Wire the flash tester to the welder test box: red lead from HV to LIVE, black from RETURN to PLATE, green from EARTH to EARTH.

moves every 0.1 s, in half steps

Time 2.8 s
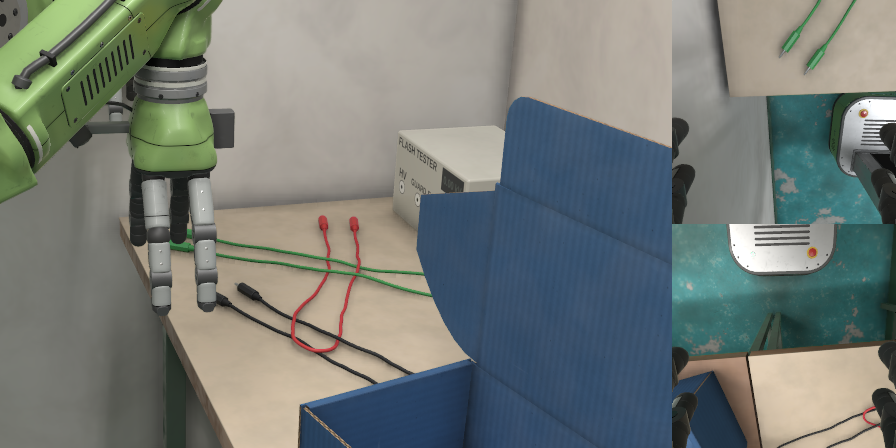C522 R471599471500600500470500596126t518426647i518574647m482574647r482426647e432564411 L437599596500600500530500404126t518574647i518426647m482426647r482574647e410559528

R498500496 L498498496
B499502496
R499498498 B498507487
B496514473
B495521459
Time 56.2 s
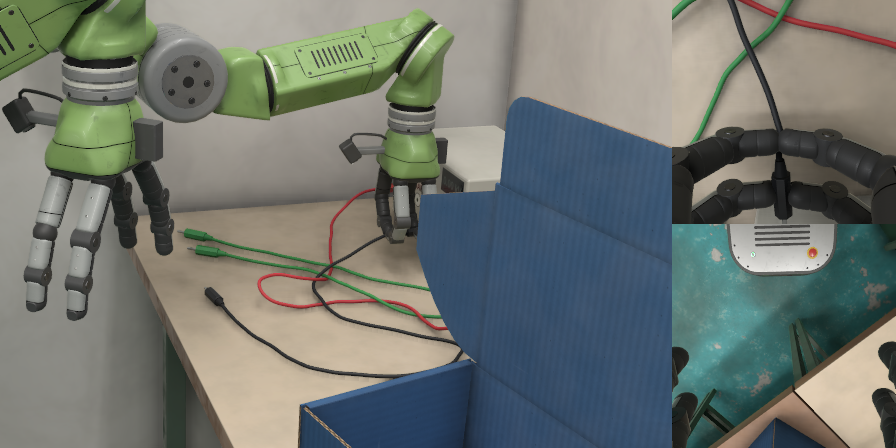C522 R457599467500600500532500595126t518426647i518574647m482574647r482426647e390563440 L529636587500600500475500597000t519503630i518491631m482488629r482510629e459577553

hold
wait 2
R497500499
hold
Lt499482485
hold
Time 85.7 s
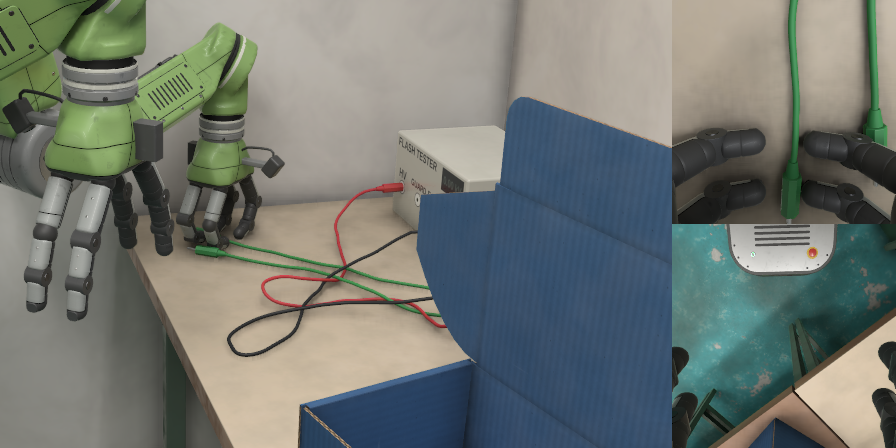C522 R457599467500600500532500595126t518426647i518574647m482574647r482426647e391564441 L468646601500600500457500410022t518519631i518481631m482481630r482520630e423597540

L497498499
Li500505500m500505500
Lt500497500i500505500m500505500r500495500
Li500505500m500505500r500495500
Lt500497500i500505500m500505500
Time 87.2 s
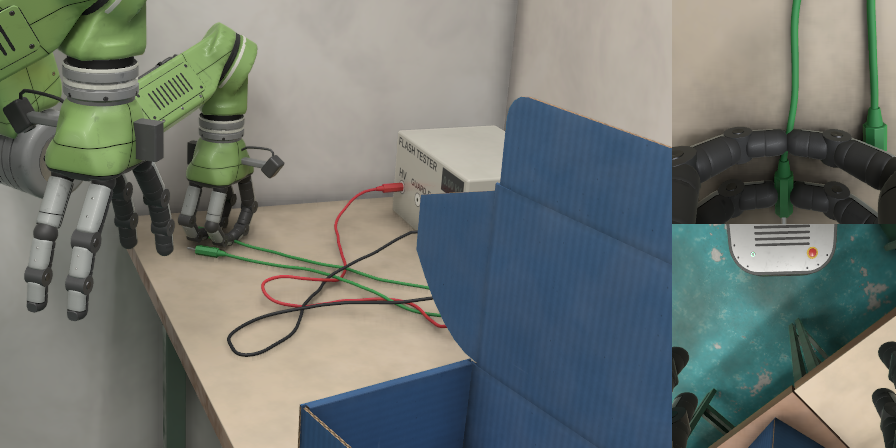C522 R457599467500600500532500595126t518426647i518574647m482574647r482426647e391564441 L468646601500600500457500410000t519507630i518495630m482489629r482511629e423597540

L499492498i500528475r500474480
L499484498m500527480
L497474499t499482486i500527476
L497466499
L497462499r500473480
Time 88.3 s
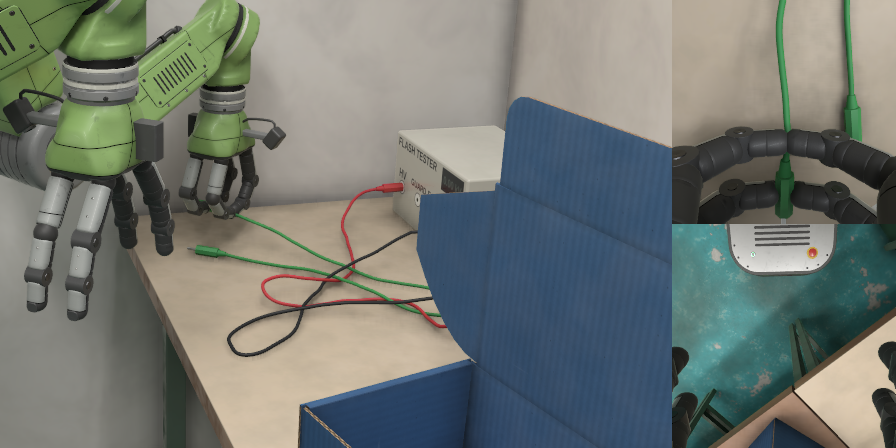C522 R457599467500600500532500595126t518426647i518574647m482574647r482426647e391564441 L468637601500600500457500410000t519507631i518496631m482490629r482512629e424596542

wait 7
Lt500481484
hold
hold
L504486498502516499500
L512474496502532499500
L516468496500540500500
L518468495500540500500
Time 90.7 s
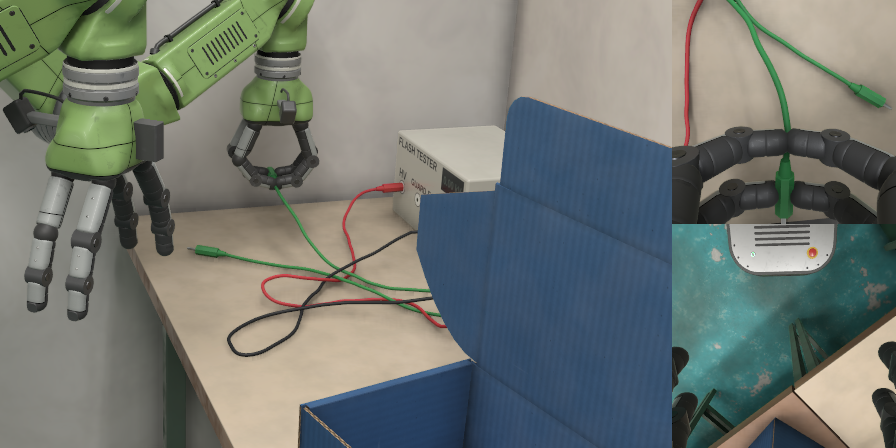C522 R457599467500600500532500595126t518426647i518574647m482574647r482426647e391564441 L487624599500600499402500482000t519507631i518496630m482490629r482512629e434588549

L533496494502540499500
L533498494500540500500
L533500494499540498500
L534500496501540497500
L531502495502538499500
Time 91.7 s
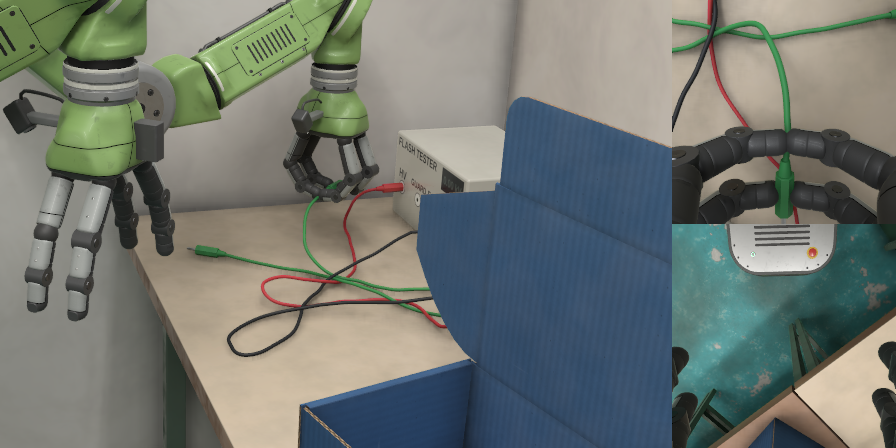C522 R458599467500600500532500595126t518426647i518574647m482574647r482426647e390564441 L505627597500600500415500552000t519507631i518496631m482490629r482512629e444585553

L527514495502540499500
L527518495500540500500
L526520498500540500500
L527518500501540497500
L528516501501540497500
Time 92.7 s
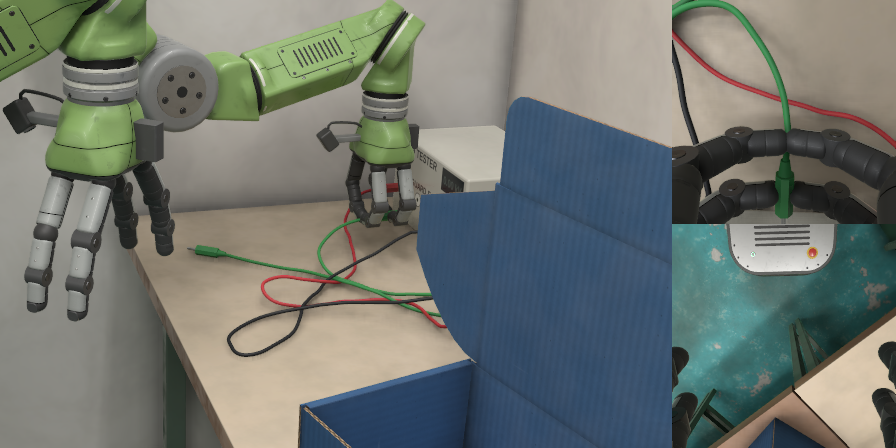C522 R458599467500600500532500595126t518426647i518574647m482574647r482426647e390564441 L522636598500600499463501593000t519507631i518496631m482490629r482512629e456581557

L528502510
L511498503502500499500
hold
hold
hold
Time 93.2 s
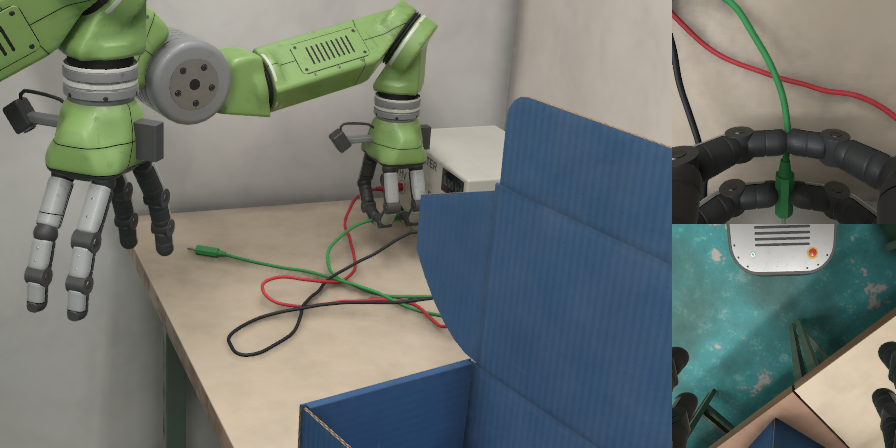C522 R457599467500600500532500595126t518426647i518574647m482574647r482426647e390564440 L525636600500600500463500593000t519507631i518496631m482490629r482512629e459579559

hold
hold
L506500503500502500500
L515502508500504500500
L518500509
L514498506
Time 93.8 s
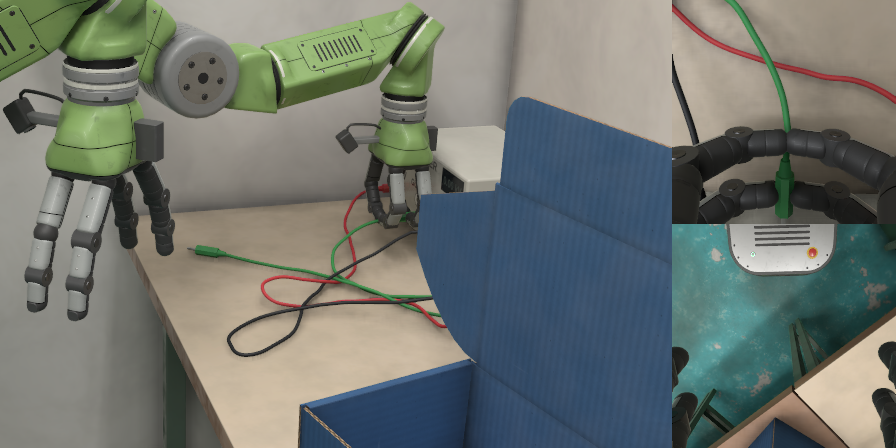C522 R458599467500600500532500595126t518426647i518574647m482574647r482426647e390564441 L527637601500600500465500594000t519507631i518496631m482490629r482512629e462577560

L512496505500500500500
L511496503
L511498503
L512494505
L513494504
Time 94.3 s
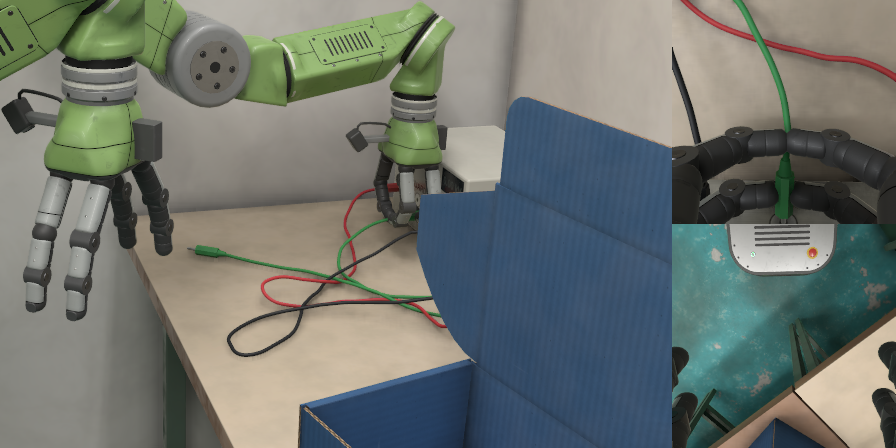C522 R457599467500600500532500595126t518426647i518574647m482574647r482426647e390564440 L530636602500600500465500594000t519507631i518496631m482490629r482512629e465574562

L517494507
L517496507
L518492509
L523492509
L525492509
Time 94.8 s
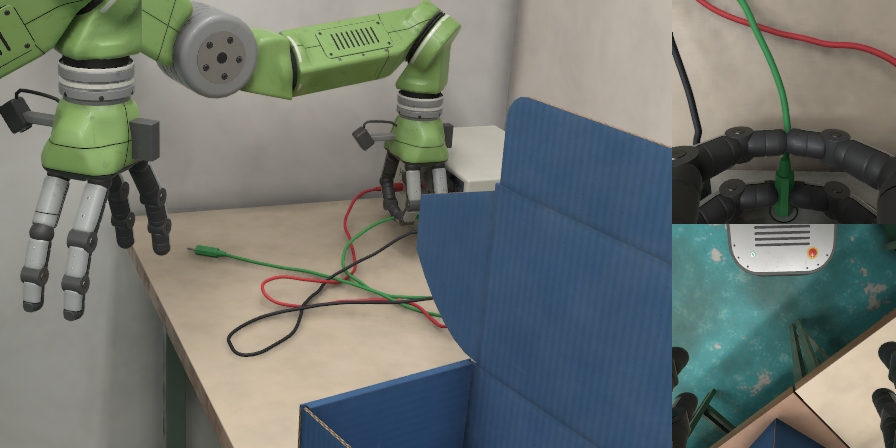C522 R457599467500600500532500595126t518426647i518574647m482574647r482426647e390564441 L533636603500600500465500594000t519507631i518496631m482490629r482512629e468572563

L520494508
L518494509
L512494505
L504496503
L498498501m500527479
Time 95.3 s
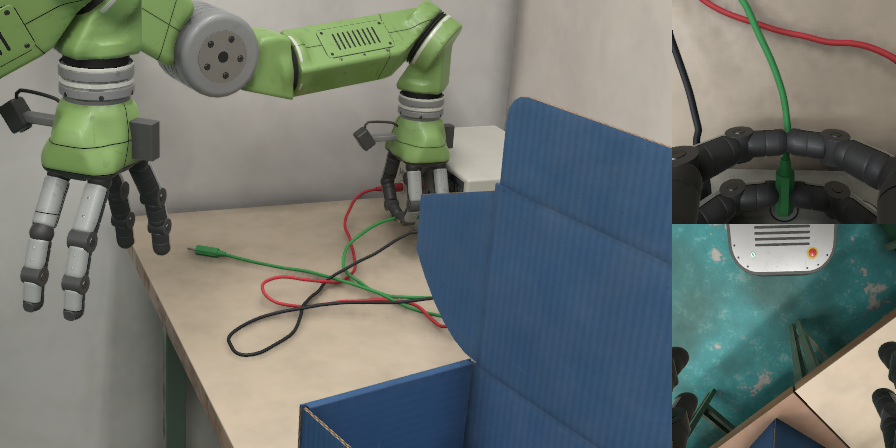C522 R457599467500600500532500595126t518426647i518574647m482574647r482426647e390564441 L533636603500600500465500594000t519507631i518496631m482490629r482512629e467572563

L494500497
L494500497
hold
hold
L497500499m500527480
Lt499488490i500519484m500519487r500480487
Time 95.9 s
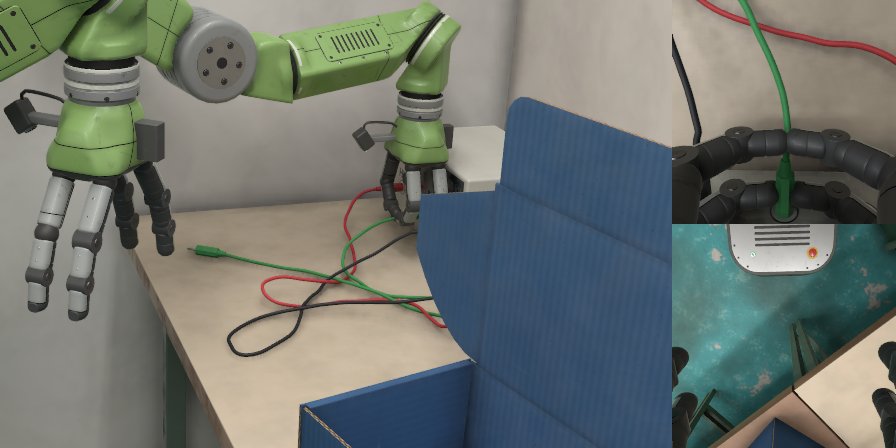C522 R458599467500600500532500595126t518426647i518574647m482574647r482426647e390564441 L532636603500600500465500594000t519507631i518496631m482490629r482512629e466573562

Lt499501498i500501495m500504497r500495497
L497500499t500511500i500487500m500492501r500506501
Lt500513500i500485499m500490501r500508501
Lt500513501i500484501m500490502r500509502
Lt500505500i500493501m500494501r500506501
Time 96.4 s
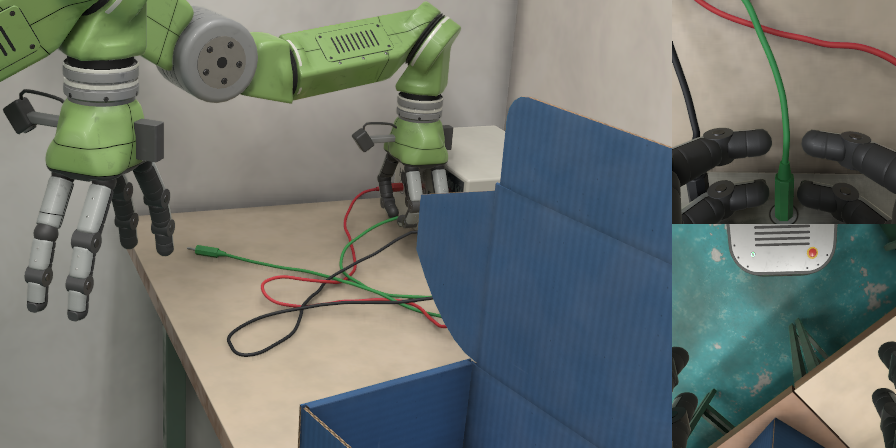C522 R458599467500600500532500595126t518426647i518574647m482574647r482426647e390564441 L532637603500600500465500594021t518520630i518482630m482481630r482518630e466573562

L497492499t500500501m500499500r500502500
L486476494t500498500r500499500
L473460492500498500500i500501500m500501500
L465462489500486500500
L465472489500472500500
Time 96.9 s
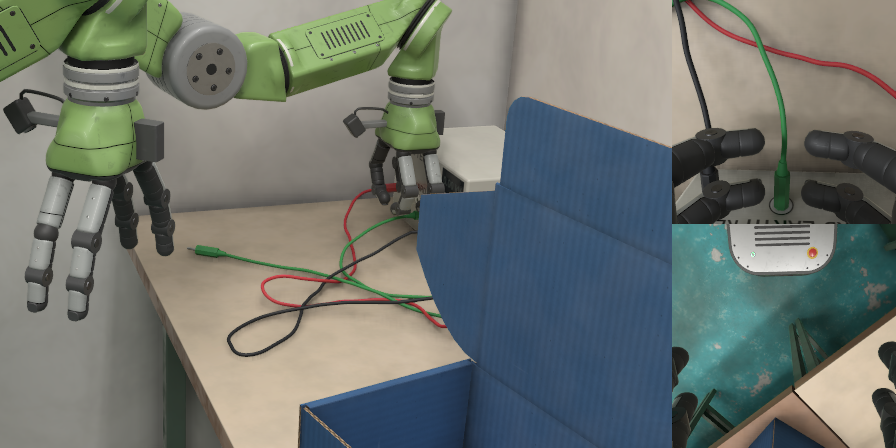C522 R458599467500600500532500595126t518426647i518574647m482574647r482426647e390564440 L528631602500600500461500592023t518520630i518480631m482480630r482520630e463575561

L465482489500462500500
L468486490498460501500
L468488490498460501500
L466488491501462502500
L465490489501462502500
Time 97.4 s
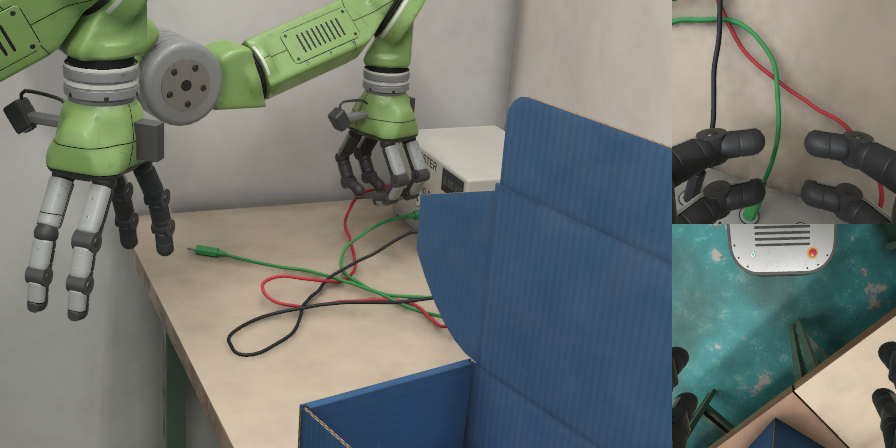C522 R458599467500600500532500595126t518426647i518574647m482574647r482426647e390564441 L520627599500600500432500574023t518520630i518480631m482480631r482519630e456579558

L465490489500460500500
L465490489500460500500
L466492491498460501500
L466492491498462501500
L466492491500462500500
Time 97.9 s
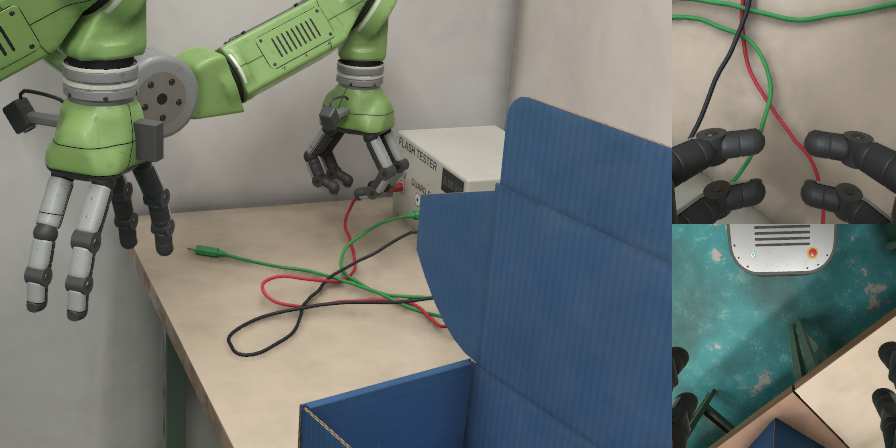C522 R457599467500600500532500595126t518426647i518574647m482574647r482426647e390564441 L511625597500600500411500545023t518520630i518480631m482480631r482519630e450583555

L465494489500460500500
L465494489500460500500
L465494489498460501500
L465496489498462501500
L465496489501462502500
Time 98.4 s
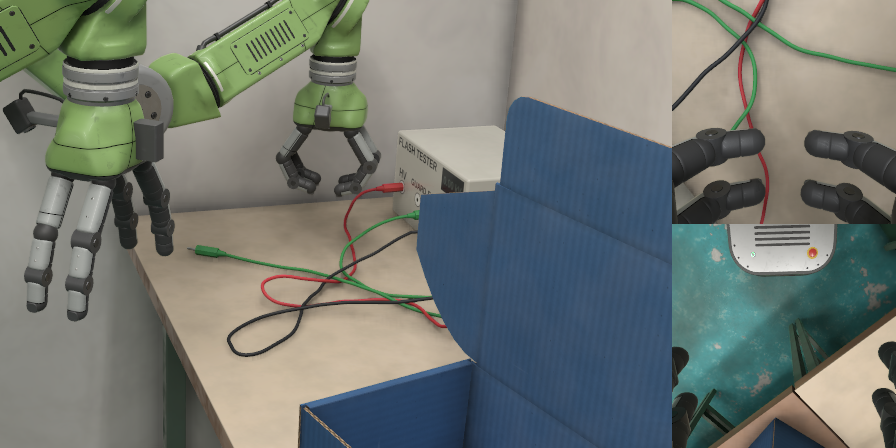C522 R457599467500600500532500595126t518426647i518574647m482574647r482426647e390564441 L503624594501600500401501511023t518520630i518480631m482480631r482519630e443586551

L465498489501460502500
L465498489500460500500
L466500491500462500500
L466502491500462500500
L465502489500460500500
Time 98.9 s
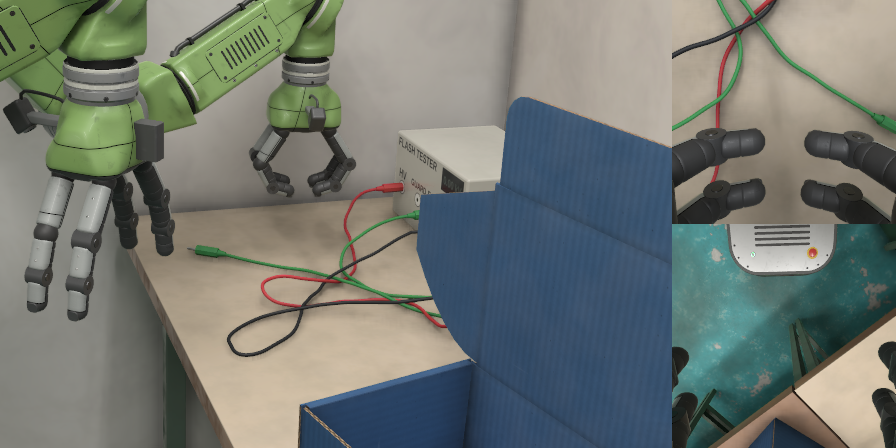C522 R458599467500600500532500595126t518426647i518574647m482574647r482426647e391564441 L494624592500600500403500476023t518520630i518480631m482480631r482519630e437588548

L465504489498460501500
L465506489498462501500
L466508491500462500500
L466508491500460500500
L466510491500460500500
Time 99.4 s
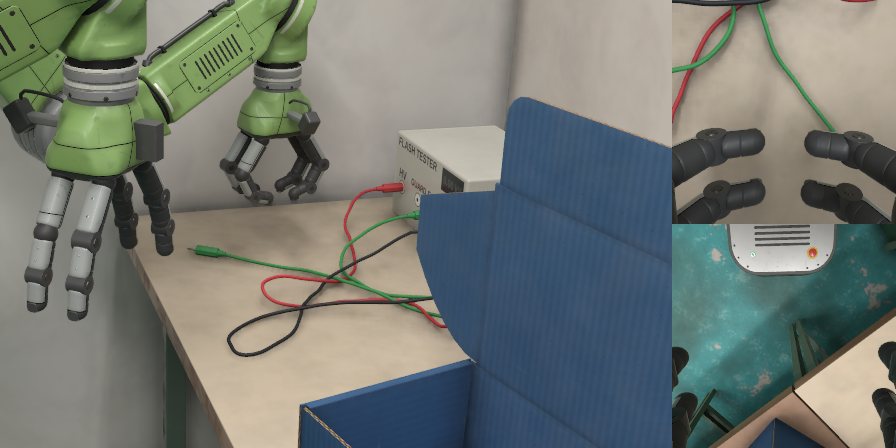C522 R457599467500600500532500595126t518426647i518574647m482574647r482426647e391564441 L486626589500600500418500443023t518520630i518480631m482480631r482519630e430591543

L466512491500460500500
L469514492500462500500
L470516491501462502500
L470518491501462502500
L470518491500460500500
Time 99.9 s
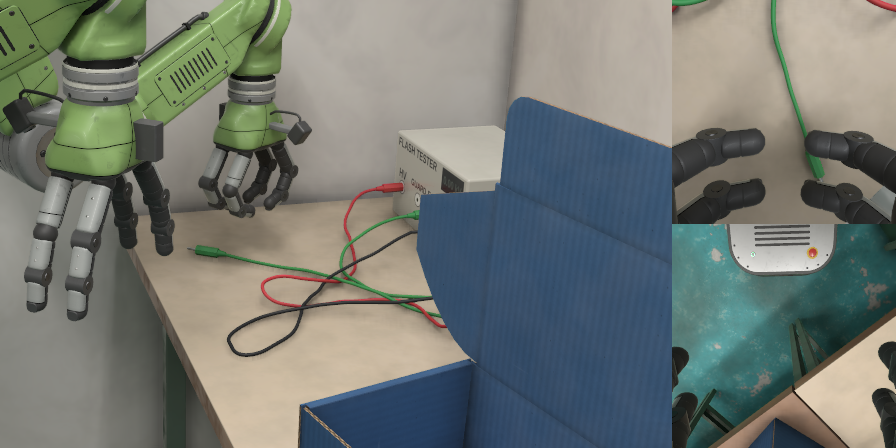C522 R457599467500600500532500595126t518426647i518574647m482574647r482426647e391564441 L478630587500600500443500418023t518520630i518480631m482480631r482519630e424595539

L471520492500460500500
L471520492500462500500
L474520493500466500500
L476520492500472500500
L484514495500484500500
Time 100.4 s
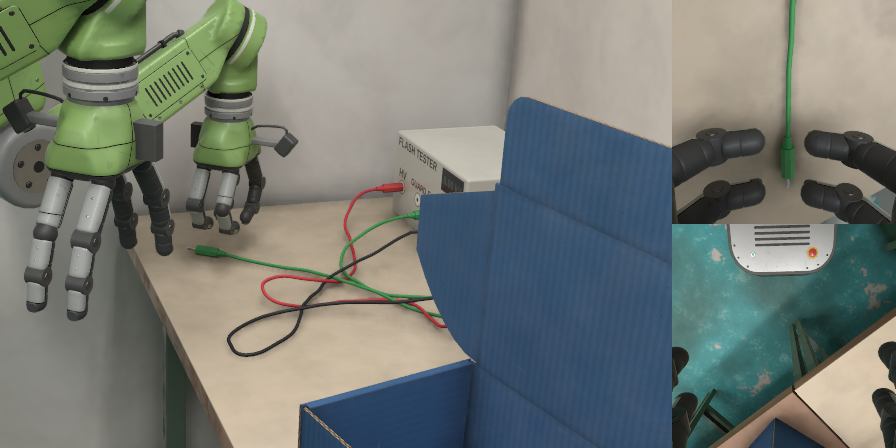C522 R457599467500600500532500595126t518426647i518574647m482574647r482426647e391564441 L471635586500600500472500404023t518520630i518480631m482480631r482519630e419598534

L492504497
hold
hold
L500516500
L500532500
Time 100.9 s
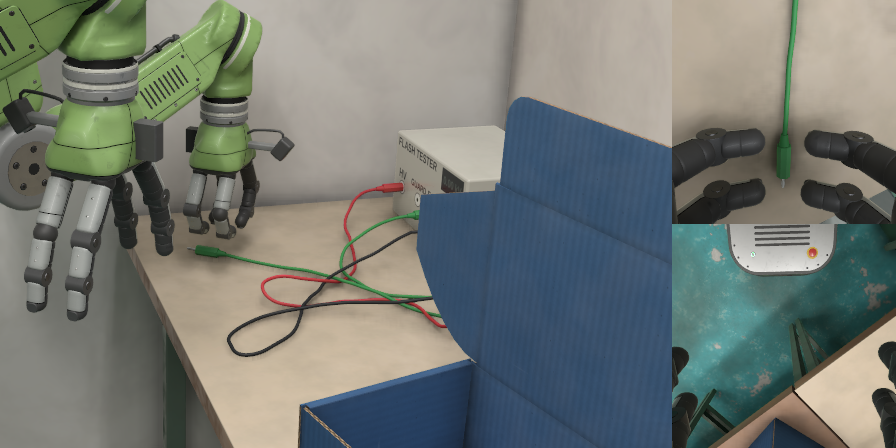C522 R457599467500600500532500595126t518426647i518574647m482574647r482426647e391564441 L470636586500600500474500403023t518520630i518480631m482480631r482519630e418598534

L501540497
L499538498
L499530498
L497522499
L499510498
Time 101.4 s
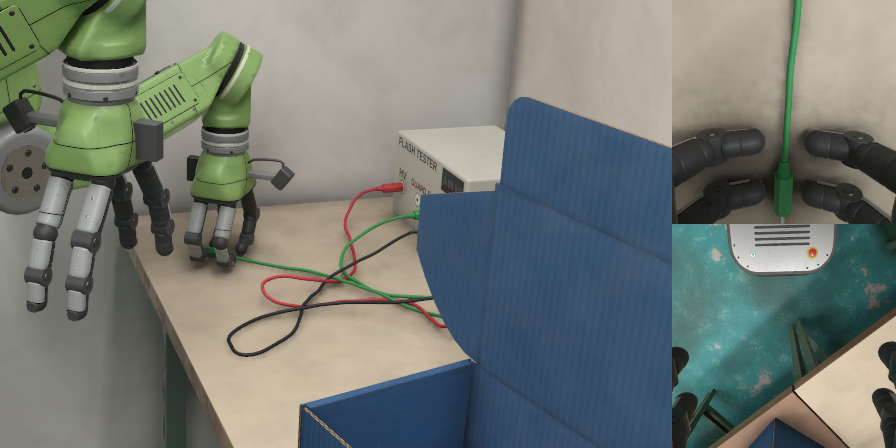C522 R457599467500600500532500595126t518426647i518574647m482574647r482426647e391564441 L471646585500600500474500403023t518520630i518480631m482480631r482519630e417599532

hold
L497502499
hold
Lt500498500i500502500m500502500r500498500
Lt500496500i500505500m500505500r500495500
L497500499
Lt500497501i500504501m500504501r500496501
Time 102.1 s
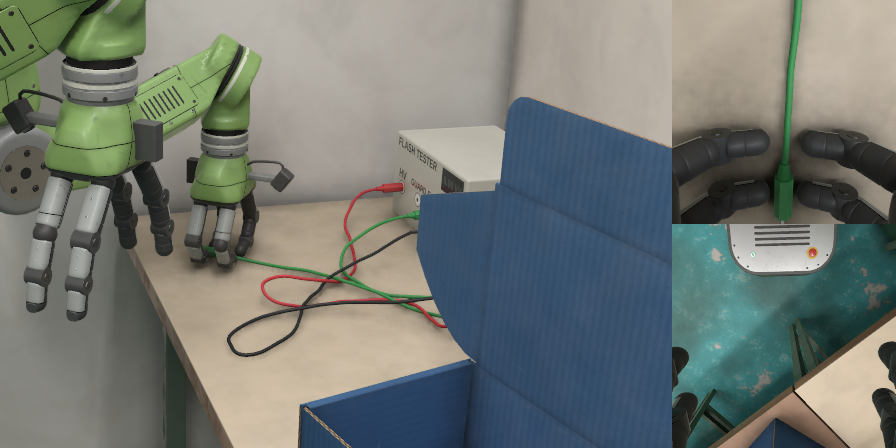C522 R457599467500600500532500595126t518426647i518574647m482574647r482426647e391564441 L471646585500600500474500403016t518516630i518484630m482484630r482516630e417599532

Lt500497501i500504501m500504501r500496501
Li500505500m500505500r500496500
Lt500497500i500505500m500505500r500495500
Lt500496500i500505500m500500499r500500499
Lt500496500i500505500m500499500
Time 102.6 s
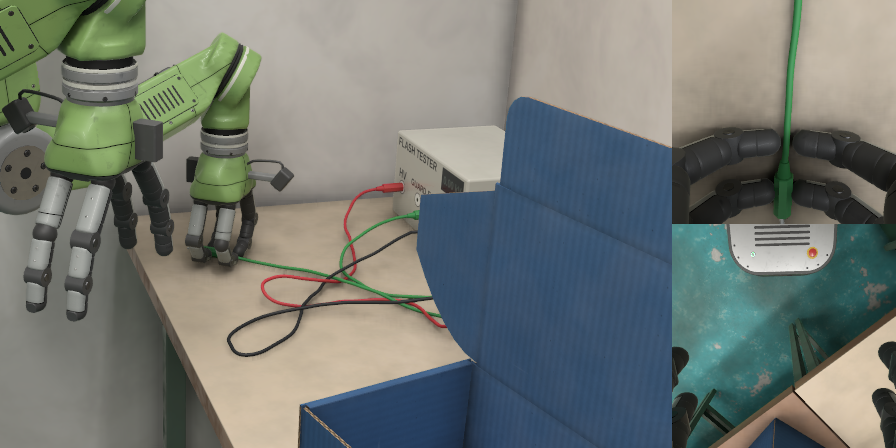C522 R457599467500600500532500595126t518426647i518574647m482574647r482426647e391564441 L471646585500600500474500403005t518512631i518490631m482487631r482513631e417599532

Lt500496500i500505500r500501500
Lt500496500i500505500
Lt500496500i500505500
Lt500495500i500506500
Lt500496497i500507496m500507497r500493497
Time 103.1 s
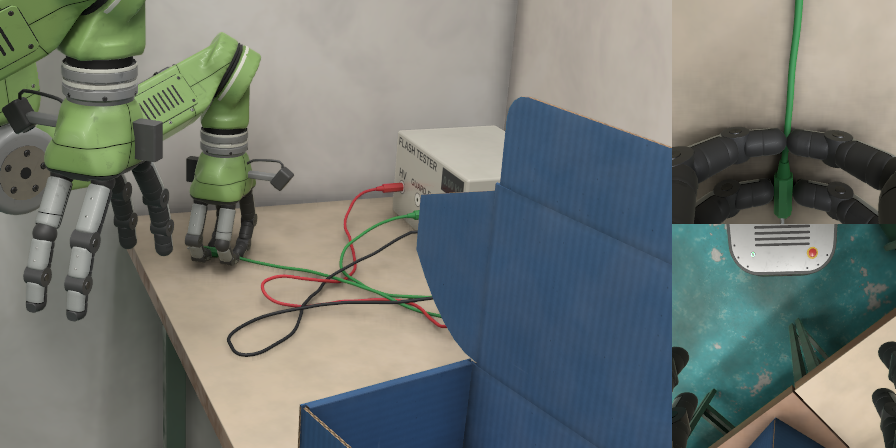C522 R457599467500600500532500595126t518426647i518574647m482574647r482426647e391564441 L471646586500600500474500403000t518509632i518493632m482486631r482514631e417599532

Lt500489491i500518487m500518489r500482489
Lt500482485i500527476m500527480r500473480
L499500498t500480484i500529474m500528478r500472478
L499492498t500481485i500529475r500473480
L499484498
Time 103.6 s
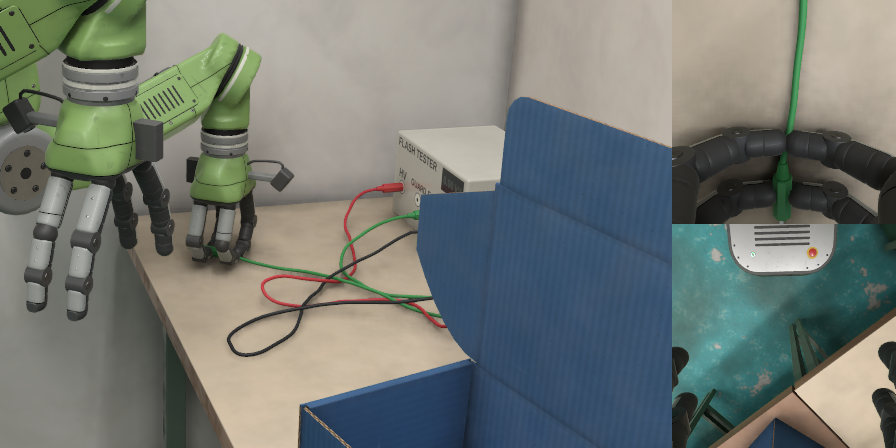C522 R457599467500600500532500595126t518426647i518574647m482574647r482426647e391564441 L471646585500600500474500403000t518507630i518494630m482489629r482510629e417599532

L498474501i500527476
L498468501
L498462501
L499462498
L499476498
